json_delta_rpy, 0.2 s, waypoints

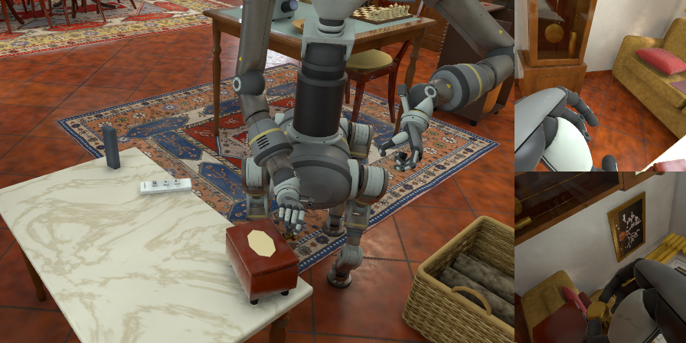R 604 -80 113, 80 -9 -59, 60 24 77, 11, tips 15 22 90, 15 55 92, 5 37 59, -8 34 52, -18 33 47. L 559 116 315, 33 -75 -58, -87 -48 13, 23, tips 14 -15 91, 14 -64 91, 5 -37 62, -8 -34 56, -18 -32 50. Camera 1453 -148 819, -85 -3 -53, -6 100 5

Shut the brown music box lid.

{"right": {"position": {"x": -0.1, "y": 0.0, "z": -0.9}, "rotation": {"roll": -0.5, "pitch": 0.0, "yaw": 0.0}, "grip": 0.12, "thumb": {"thumb_x": -0.1, "thumb_y": 0.1, "thumb_z": -0.8}, "index": {"index_x": 0.0, "index_y": -3.0, "index_z": -1.0}, "middle": {"middle_x": 0.0, "middle_y": 0.0, "middle_z": 1.5}, "ring": {"ring_x": -0.1, "ring_y": -0.4, "ring_z": 1.4}, "little": {"little_x": 0.2, "little_y": -0.2, "little_z": 0.3}}, "left": {"position": {"x": 0.0, "y": -0.1, "z": 0.1}, "index": {"index_x": 0.5, "index_y": 0.5, "index_z": -0.2}, "middle": {"middle_x": 0.0, "middle_y": -0.1, "middle_z": -0.8}, "ring": {"ring_x": 0.0, "ring_y": 0.0, "ring_z": 0.1}, "little": {"little_x": 0.6, "little_y": 0.2, "little_z": -0.6}}}
